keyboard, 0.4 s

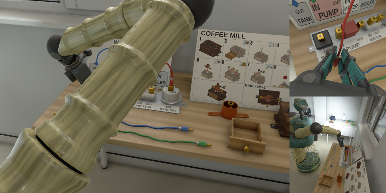R -202 538 875, 30 88 36, 66 8 -75, 15. Camera 619, 1 55 83, 100 -1 0

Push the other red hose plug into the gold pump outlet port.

> d40 r28 s4 i17 q10 l12 x15
